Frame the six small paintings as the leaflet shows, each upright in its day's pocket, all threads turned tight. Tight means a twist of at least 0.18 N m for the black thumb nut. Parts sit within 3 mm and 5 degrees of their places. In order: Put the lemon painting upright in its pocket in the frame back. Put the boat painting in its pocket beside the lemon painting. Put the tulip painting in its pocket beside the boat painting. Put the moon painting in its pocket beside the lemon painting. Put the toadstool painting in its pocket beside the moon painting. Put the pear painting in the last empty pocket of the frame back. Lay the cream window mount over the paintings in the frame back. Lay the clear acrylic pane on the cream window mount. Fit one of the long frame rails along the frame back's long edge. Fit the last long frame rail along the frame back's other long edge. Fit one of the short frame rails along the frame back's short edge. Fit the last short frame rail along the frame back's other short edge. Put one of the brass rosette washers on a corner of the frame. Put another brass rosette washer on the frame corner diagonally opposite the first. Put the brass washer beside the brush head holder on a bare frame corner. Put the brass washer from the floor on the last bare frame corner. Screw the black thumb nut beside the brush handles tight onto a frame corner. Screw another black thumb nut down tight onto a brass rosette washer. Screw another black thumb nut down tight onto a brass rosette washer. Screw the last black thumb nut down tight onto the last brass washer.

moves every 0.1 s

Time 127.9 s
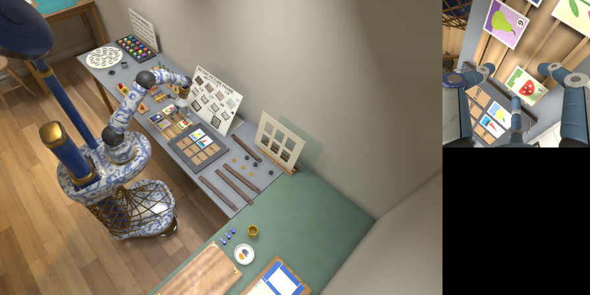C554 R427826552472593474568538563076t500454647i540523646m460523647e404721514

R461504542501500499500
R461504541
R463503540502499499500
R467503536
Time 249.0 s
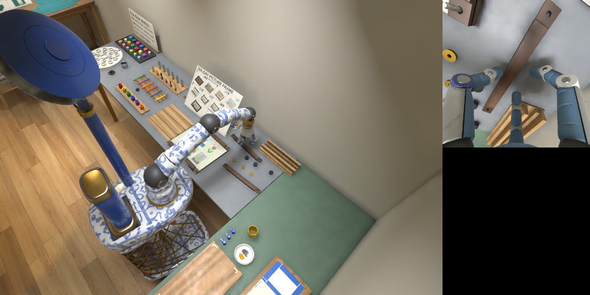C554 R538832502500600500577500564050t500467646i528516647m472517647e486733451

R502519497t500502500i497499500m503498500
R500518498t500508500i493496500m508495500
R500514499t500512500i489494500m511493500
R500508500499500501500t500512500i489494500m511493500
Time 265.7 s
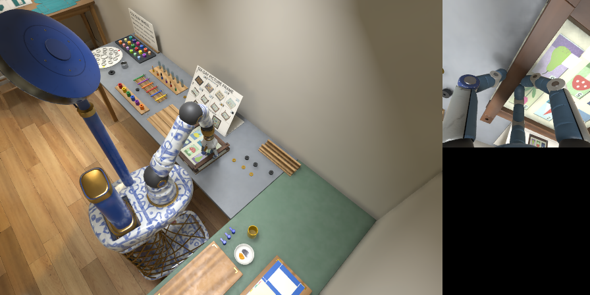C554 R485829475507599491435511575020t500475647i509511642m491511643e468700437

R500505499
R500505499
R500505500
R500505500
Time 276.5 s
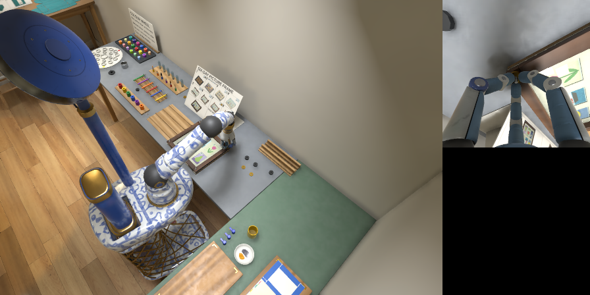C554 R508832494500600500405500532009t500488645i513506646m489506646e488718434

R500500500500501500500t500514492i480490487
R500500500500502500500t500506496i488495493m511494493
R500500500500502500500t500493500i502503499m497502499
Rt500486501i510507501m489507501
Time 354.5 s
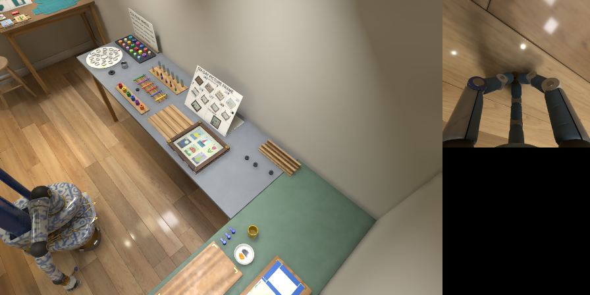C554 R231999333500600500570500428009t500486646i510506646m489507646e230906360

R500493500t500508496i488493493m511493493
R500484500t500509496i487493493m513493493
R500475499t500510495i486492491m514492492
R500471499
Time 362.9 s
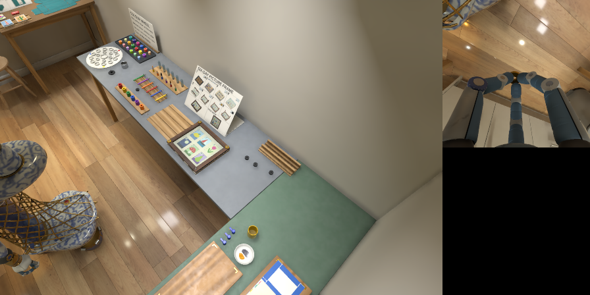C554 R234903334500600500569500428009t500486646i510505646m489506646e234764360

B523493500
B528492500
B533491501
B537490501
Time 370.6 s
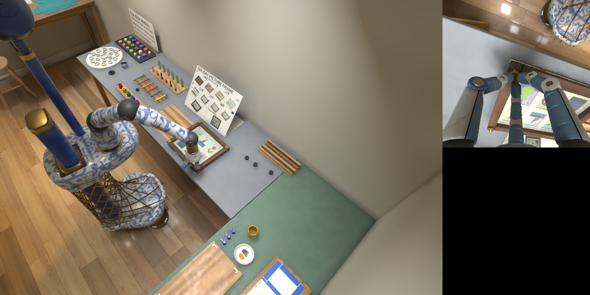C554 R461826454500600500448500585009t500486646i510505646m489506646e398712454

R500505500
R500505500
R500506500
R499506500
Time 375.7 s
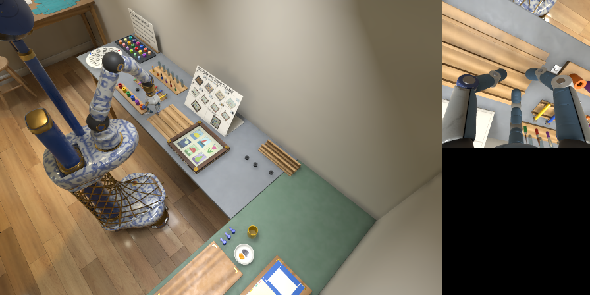C554 R390820559500600499441501581036t500474646i522513647m477513646e374693512

R467502548
R468503548501498500500
R468503548
R467504548500498500500
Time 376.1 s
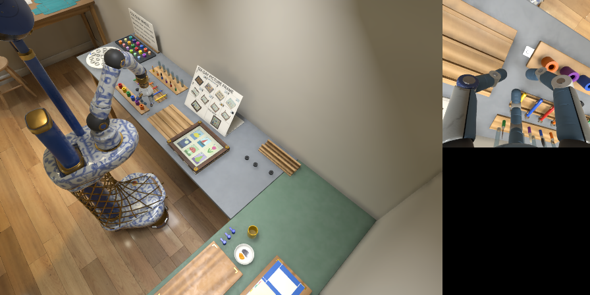C554 R376821579500600499439501579036t500474646i522513647m477513646e371698525

R467504548
R467505547501499500500
R468505547501499500500
R468506547501498500500
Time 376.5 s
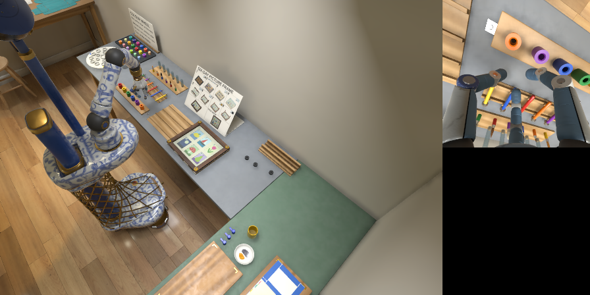C554 R362823599500600499437501578036t500474646i522513647m477513646e366706539

R468507548
R468509547501498501500
R469511546
R471513544501499500500
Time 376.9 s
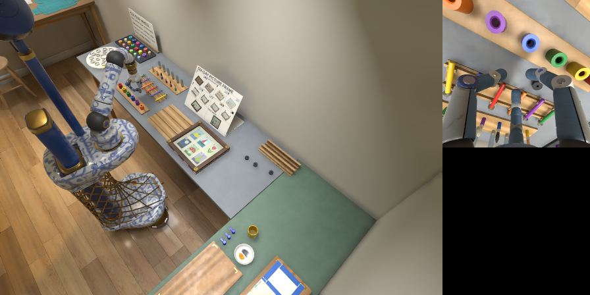C554 R350826616500600499435501576036t500474646i522513647m477513646e359719552

R474516540501499500500
R481518528501498500500
R489517517
R496510507
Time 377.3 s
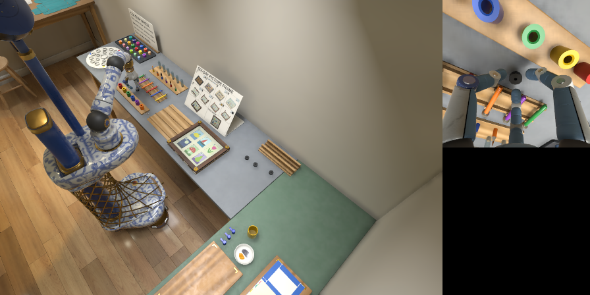C554 R340833631500600499434501575036t500474646i522513647m477513646e352733561

hold
R501500500
hold
R501501501
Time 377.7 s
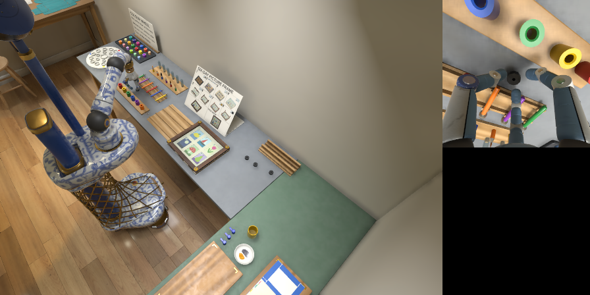C554 R340834632500600500434500575036t500474646i522513647m477513646e352734561

R504506504
R506511507
R505514505
R503513502
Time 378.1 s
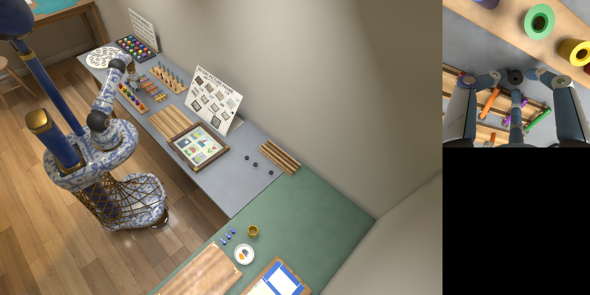C554 R341838634500600499434500575036t500474646i522513647m477513646e352739563

R501508500
R500503500
hold
Rt500502500i498498500m502499500
Rt500507500i493496500m506496500
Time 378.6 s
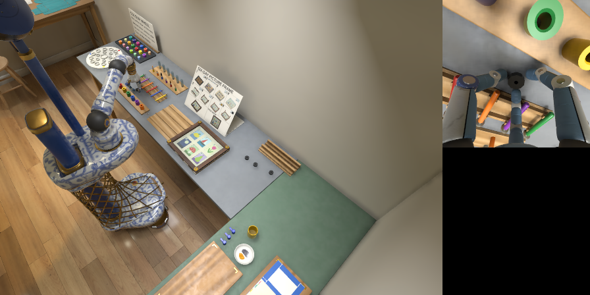C554 R342840634500600500434500575035t500475646i522513647m477513646e352740563

Rt500511500i490494500m510495500
Rt500504500i498499499m503499500
Rt500502498i495497497m504498498
Rt500504497i492494495m506496496
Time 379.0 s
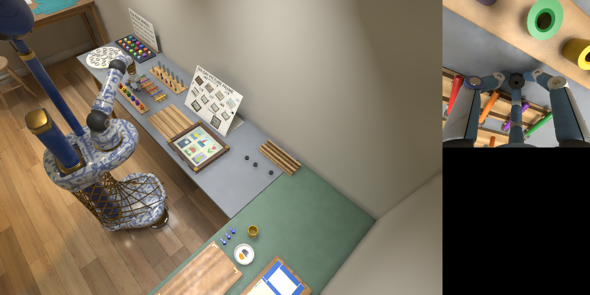C554 R342840634500600500434500575025t500480647i518511647m482510647e352740563

hold
Rt500506498i492494496m507496497
Ri492495497
Rm506497498
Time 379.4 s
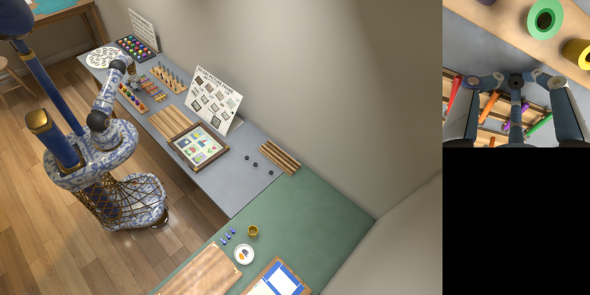C554 R342840634500600500434500575023t500480646i517510646m483509645e352740563

Rt500505499i494496498m504498499
R500498500
R500489500t500505498m505498498
R501478500
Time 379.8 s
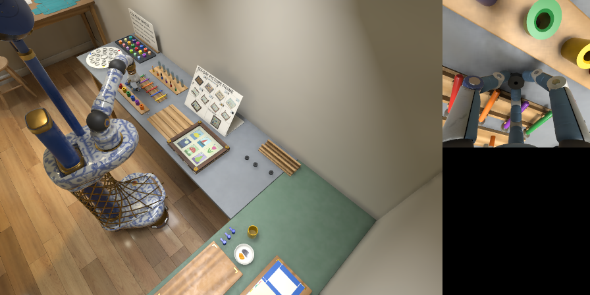C554 R342839634500600500434500575023t500480646i517510647m483509646e352739563

R502471497
R505469492
R513474480500501500500
R521481468
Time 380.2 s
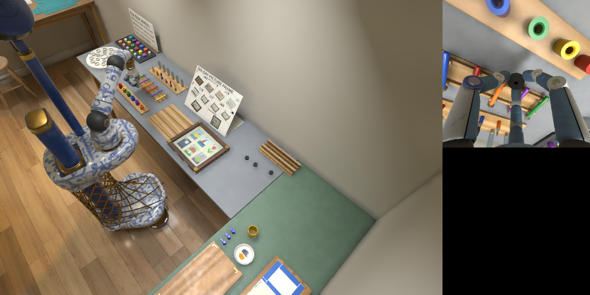C554 R344827630500600500434500575023t500481646i517510647m483510646e355728558

R527487460500501500500
R529490456499501500500t500505498i492494496m506497497
R530493454499502500500t500506498m507496497
R531494453t500507497i491493495m508495496
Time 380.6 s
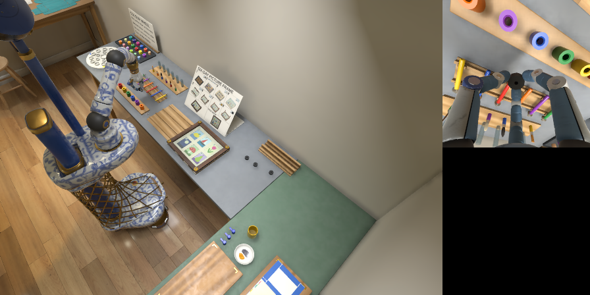C554 R356823613500600501436500577023t500481646i517510647m483510646e362713547

R531495453
R531496453499501500500m507496497
R531497453499502500500t500506498i492494497m506497498
R531497453t500507497i491494496m507496497
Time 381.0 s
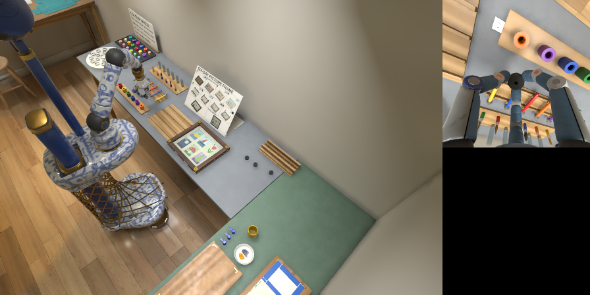C554 R367821595500600501437499578022t500481646i517510646m483509646e368703534

R531498454499501500500
R531498454499501500500
R531499453499502500500i491493495
R531499453
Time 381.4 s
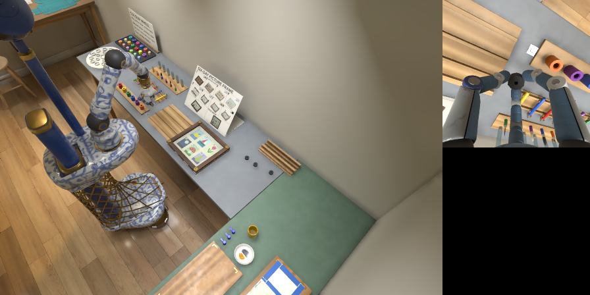C554 R382821573500600500439500579022t500481646i517510647m483509646e372697521

R531499453500501500500
R531499454500501500500
R531499454499501500500
R531499454499501500500
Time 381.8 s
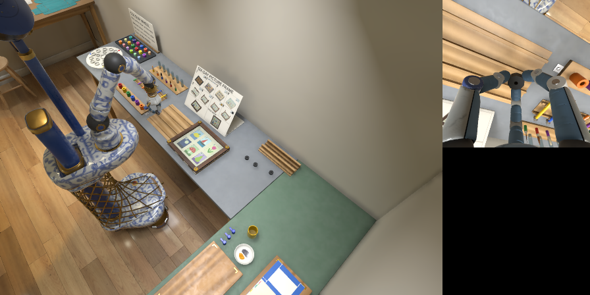C554 R395820554500600501440499580022t500481646i517509646m483509646e376693509

R531499454499502500500
R531499453
R531500453500501499500
R531500453500501499500
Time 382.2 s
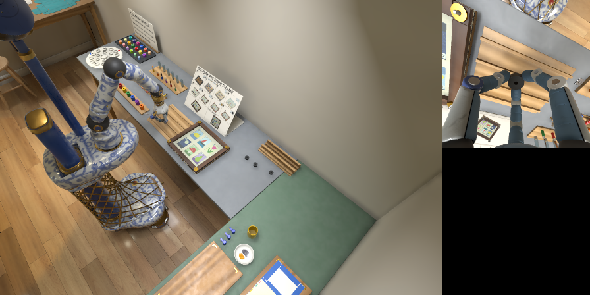C554 R408820534500600500441499581022t500481646i517509646m483509646e379691497

R531500454
R531500454499502500500
R531500454
R531500453500502500500
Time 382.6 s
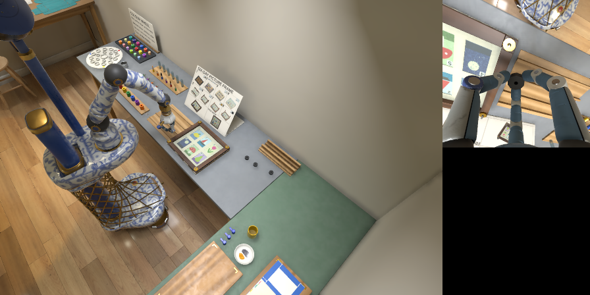C554 R421820515499600500443500582022t500481646i517509646m483509646e383692486

R531500453
R531500453500501499500
R530500454499501499500
R530500454499502499500
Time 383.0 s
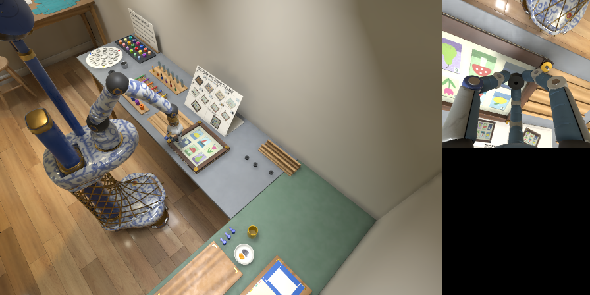C554 R434820495500600500444499583022t500481646i517509646m483509646e386695476

R530500454
R531500453500501500500
R531500453500501500500
R531501453500502499500
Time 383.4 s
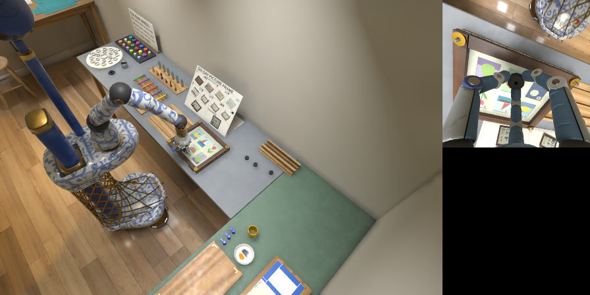C554 R447820475499600501446499584022t500481646i517509646m483509646e391701465

R530501455
R528500457499501499500
R524500464
R518500472500501500500
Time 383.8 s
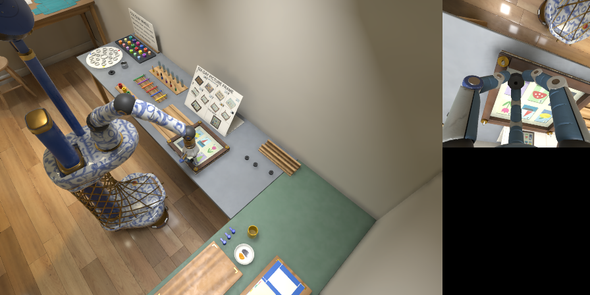C554 R459821458500600500447500585022t500481646i517509646m483509646e395708457

R510502484
R505503493
R502502499499500499500
hold
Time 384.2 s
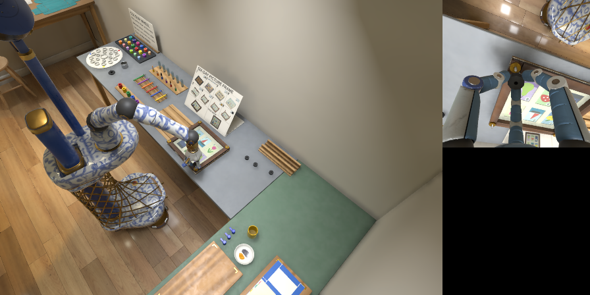C554 R462821453499600501448499585022t500481646i517509646m483509646e397711455

hold
hold
R500501500
R500504500
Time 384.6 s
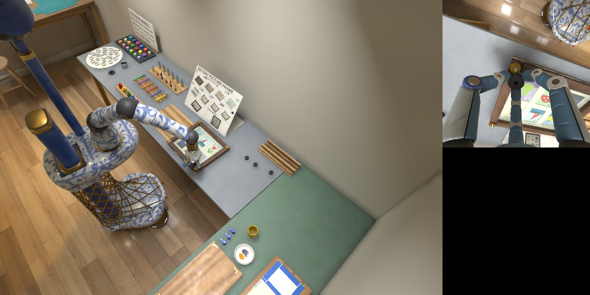C554 R462822453500600500448500585022t500481646i517509646m483509646e397711455

R500505500
R500505499
R499505499
R499506499
